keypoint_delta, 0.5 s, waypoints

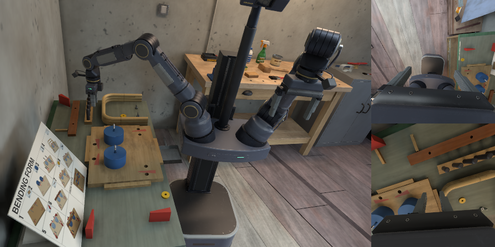R -375 690 1158, 1 100 0, -4 0 100, 32. L 389 342 671, 0 100 0, -100 0 -10, 110. Base. Camera 1601, 9 54 84, 99 -16 0

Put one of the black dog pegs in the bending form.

R446542548472500505520500495 L501499500500501500500501500 B500500500
